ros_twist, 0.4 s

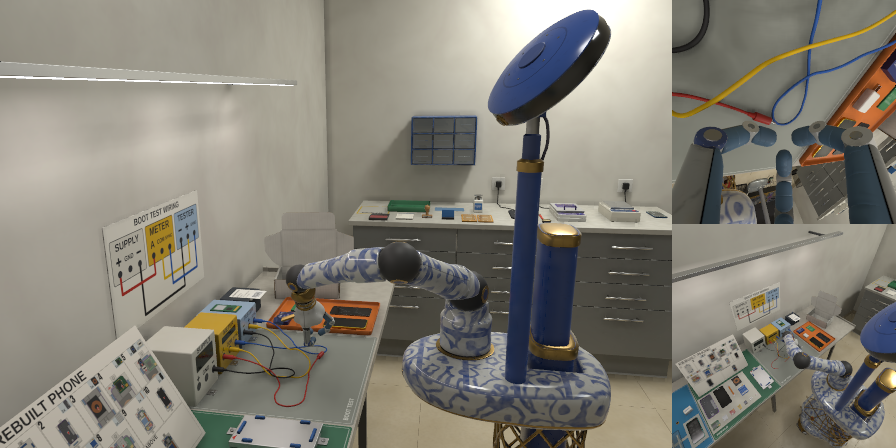R 494 5 66, -3 -46 -89, -6 -89 46, 20, tips 0 -18 133, 16 9 133, -15 9 133. Base. Camera 115 1413 771, 21 -95 -24, -98 -21 -2

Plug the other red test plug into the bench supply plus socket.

twist: {linear: {x: -0.030, y: 0.019, z: -0.064}, angular: {x: 0.00, y: -0.01, z: -0.19}}
gripper: {position: 0.019}
thumb: {thumb_x: 0.000, thumb_y: 0.000, thumb_z: 0.000}
index: {index_x: 0.000, index_y: 0.000, index_z: 0.000}
middle: {middle_x: 0.000, middle_y: 0.000, middle_z: 0.000}
cmd_vel: {linear: {x: 0.000, y: 0.000}, angular: {z: 0.000}}
